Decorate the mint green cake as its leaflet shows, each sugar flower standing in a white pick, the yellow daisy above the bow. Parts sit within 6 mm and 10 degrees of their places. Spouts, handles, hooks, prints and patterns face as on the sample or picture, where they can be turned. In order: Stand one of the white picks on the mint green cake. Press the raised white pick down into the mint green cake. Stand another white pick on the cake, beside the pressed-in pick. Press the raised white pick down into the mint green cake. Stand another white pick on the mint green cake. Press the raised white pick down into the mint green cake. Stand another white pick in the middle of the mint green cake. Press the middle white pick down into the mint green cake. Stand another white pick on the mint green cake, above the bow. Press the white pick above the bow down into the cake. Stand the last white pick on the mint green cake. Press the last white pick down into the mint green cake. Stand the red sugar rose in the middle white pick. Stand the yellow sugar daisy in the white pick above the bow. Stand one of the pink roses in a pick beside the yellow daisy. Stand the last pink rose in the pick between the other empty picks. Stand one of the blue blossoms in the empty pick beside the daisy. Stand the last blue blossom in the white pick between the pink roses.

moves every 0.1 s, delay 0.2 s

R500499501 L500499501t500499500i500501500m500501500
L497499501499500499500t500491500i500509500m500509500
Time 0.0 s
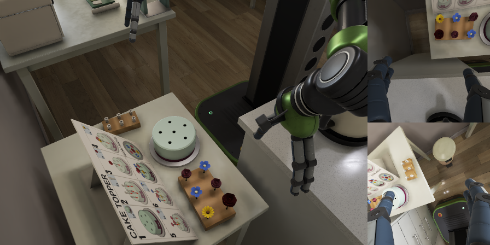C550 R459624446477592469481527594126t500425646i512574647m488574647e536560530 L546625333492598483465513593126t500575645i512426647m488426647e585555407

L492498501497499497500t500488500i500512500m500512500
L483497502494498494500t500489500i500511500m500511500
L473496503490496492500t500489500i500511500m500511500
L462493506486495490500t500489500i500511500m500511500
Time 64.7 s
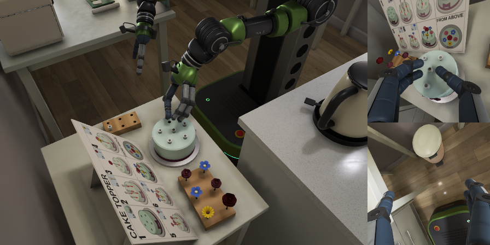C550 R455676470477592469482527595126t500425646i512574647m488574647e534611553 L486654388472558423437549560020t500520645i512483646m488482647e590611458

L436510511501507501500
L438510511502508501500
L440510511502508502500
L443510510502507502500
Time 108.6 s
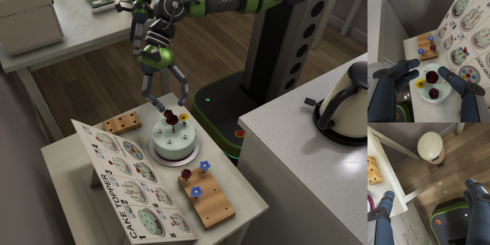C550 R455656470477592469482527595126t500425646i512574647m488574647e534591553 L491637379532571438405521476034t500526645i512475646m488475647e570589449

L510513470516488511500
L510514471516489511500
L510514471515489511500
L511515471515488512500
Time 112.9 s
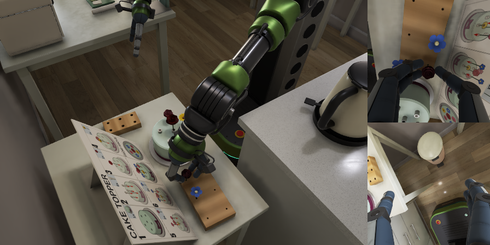C550 R455656470476592469482527595126t500425646i512574647m488574647e534591553 L501665347503600498419501442021t500520645i512482646m488482647e564580423

L501483501
L501476501
L500474503500504500500
L498476505500511500500i500501500
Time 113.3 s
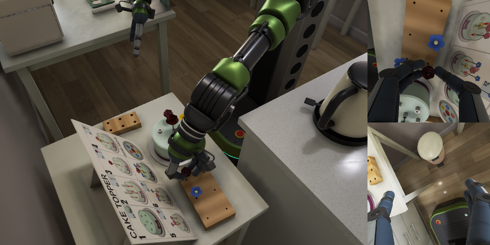C550 R455656470477592469482527595126t500425646i512574647m488574647e534591553 L501661347502600498419501442018t500519644i512485645m488482646e565581425

L496481509500518500500m500507498
L494485512500521500500t500495499
L493487515500523500500
L493488516500523500500
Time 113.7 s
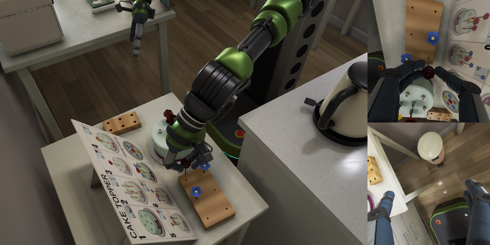C550 R455656470477592469482527595126t500425646i512574647m488574647e534591553 L500654349502600498411501455018t500519644i512486645m488482646e566582426

L493488517500523500500
L492489517500523500500
L492489517500523500500
L492489517500523500500
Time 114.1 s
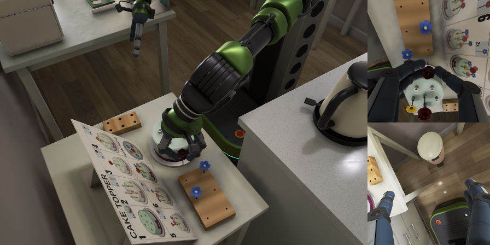C550 R455656470476592469482527595126t500425646i512574647m488574647e534591553 L497650354502600497402501480018t500519645i512486645m488482646e566583427

L492489518500523500500
L492489518500523500500
L492490518500523500500
L491490517501523500500
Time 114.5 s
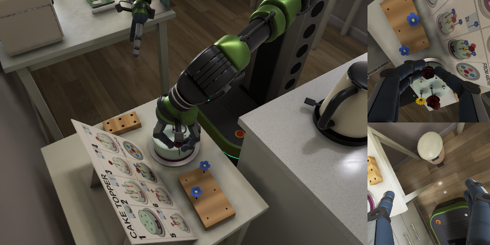C550 R455656470476592469482527595126t500425646i512574647m488574647e534591553 L495647360501600496400501507018t500519645i512486645m488482646e566583428

L492490517501523500500
L492491517501523500500
L493492517500523500500
L493492517500523500500
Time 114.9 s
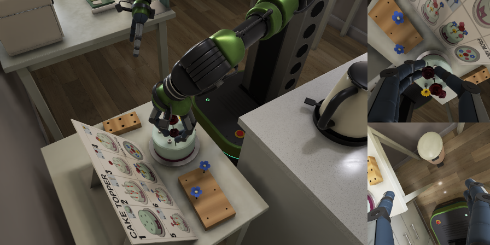C550 R455656470477592469482527595126t500425646i512574647m488574647e534591553 L492644365500600496406501533018t500519645i512486645m488482646e564582427

L493494515500522500500
L494497513500521500500
L496499509501516500500
L498500505501510500500
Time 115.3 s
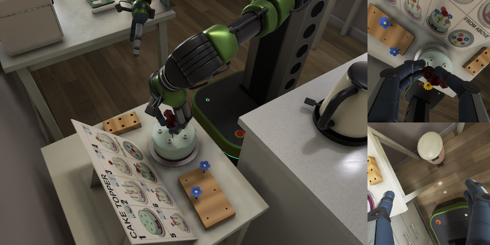C550 R455656470476592469482527595126t500425646i512574647m488574647e534591553 L489642370499600496417501556018t500519645i512486645m488482646e562581427

hold
hold
hold
hold
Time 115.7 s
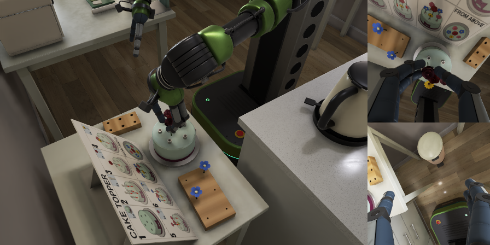C550 R455656470476592469482527595126t500425646i512574647m488574647e534591553 L488643371499600497423501563018t500519645i512486645m488482646e561580426

L500502499499500503500
L499506498498500505500
L499508498
L499508499
L500508500499500501500
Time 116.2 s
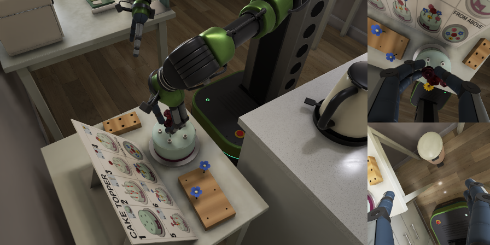C550 R455656470477592469482527595126t500425646i512574647m488574647e534591553 L488644370495600496423499563018t500519645i512486645m488482646e562581426

L500510501
L501513501
L501515501
L501514501
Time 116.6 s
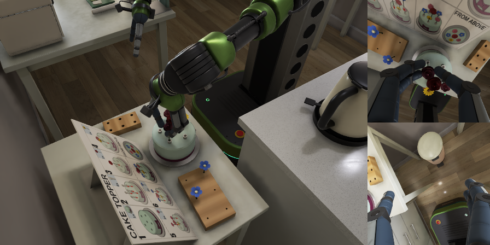C550 R455656470477592469482527595126t500425646i512574647m488574647e534591553 L488648370494600495423499563018t500519645i512486645m488482646e562581426

L501513501
L500510500
L500508501
hold
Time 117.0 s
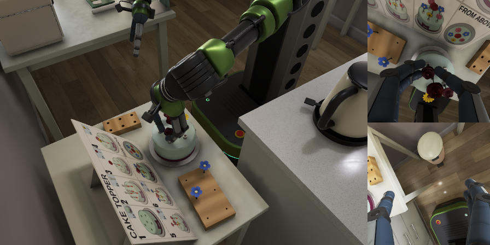C550 R455656470476592469482527595126t500425646i512574647m488574647e534591553 L488653370494600495423499563018t500519645i512486645m488482646e561580425

hold
hold
L501499500
hold
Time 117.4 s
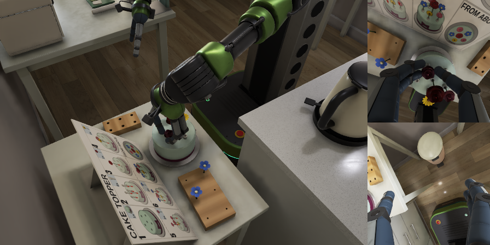C550 R455656470476592469482527595126t500425646i512574647m488574647e534591553 L487654370494600495423499563018t500519645i512486645m488482646e561580425

hold
hold
Lt500497499m500505499
Lt500499500m500502500
Lt500501500i500499500m500499500
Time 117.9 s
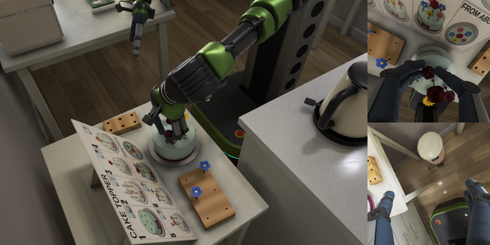C550 R455656470477592469482527595126t500425646i512574647m488574647e534591553 L488654370494600495423499563018t500519645i512486645m488482647e561580425

Lt500502500i500498500m500498500
Lt500504500i500496500m500497500
Li500496500m500497500
Li500495500
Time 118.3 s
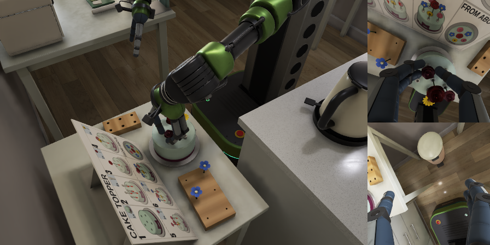C550 R455656470477592469482527595126t500425646i512574647m488574647e534591553 L488654370494600495423499563022t500521645i512484645m488480647e561580425

Li500495501m500498500
Lt500501500i500496501
Li500497501
L500498501t500501501i500498501
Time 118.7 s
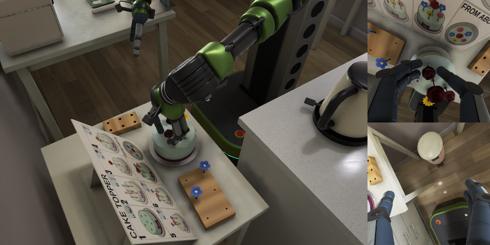C550 R455656470476592469482527595126t500425646i512574647m488574647e534591553 L488654370494600495423499563028t500523645i512479646m488477647e561580425

L500495501
L501491501
L501485501
L501481500500499500500
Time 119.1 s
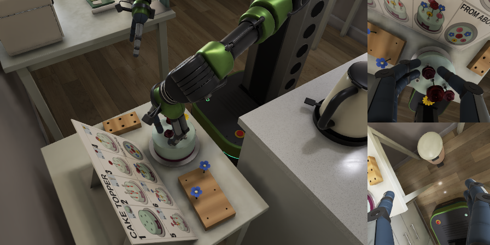C550 R455656470477592469482527595126t500425646i512574647m488574647e534591553 L487653370494600495423499563030t500524646i512477647m488477647e561580425

L503482496500492500500
L506487491500485500500
L509494486500480499500
L510498483500478499500
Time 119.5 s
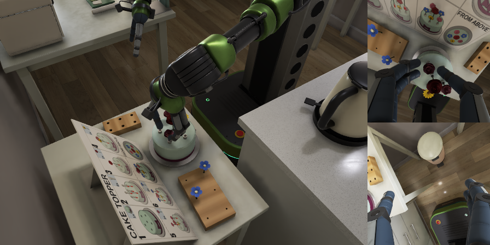C550 R455656470477592469482527595126t500425646i512574647m488574647e534591553 L488647369495600494418499558030t500524646i512477647m488477647e562581426

L511501480500477500500
L512503479499477500500
L512504478499477500500
L512504479499477499500
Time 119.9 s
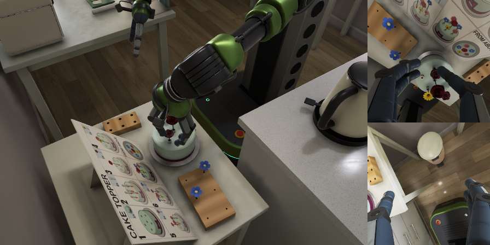C550 R455656470477592469482527595126t500425646i512574647m488574647e534591553 L492647363497600494406499535030t500524646i512477647m488477647e564582427

L512504479500477499500
L513504478500477499500
L513505477500477500500
L513505477499477500500
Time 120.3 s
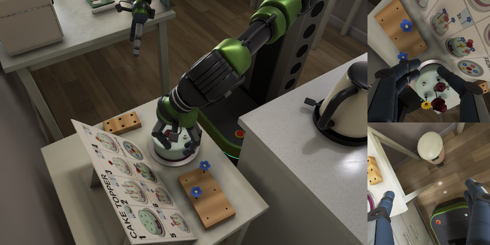C550 R455656470477592469482527595126t500425646i512574647m488574647e534591553 L496649355500600493400501509030t500524646i512477647m488477647e566582426

L512505477499477500500
L512505477500477499500
L512505478500477499500
L512506478500477499500
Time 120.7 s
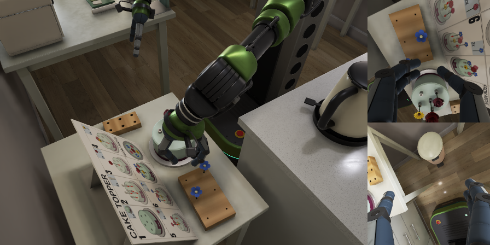C550 R455656470476592469482527595126t500425646i512574647m488574647e534591553 L500651347502600493402501482030t500524646i512477647m488477647e566581424

L512506479499477500500
L512507480499478500500
L510507482500479500500
L508507486500481500500
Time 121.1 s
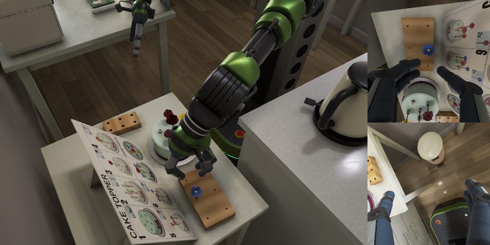C550 R455656470476592469482527595126t500425646i512574647m488574647e534591553 L504654340504600495410502457030t500524646i512477647m488477647e565580421

L505505491500487500500
L503503496
hold
hold
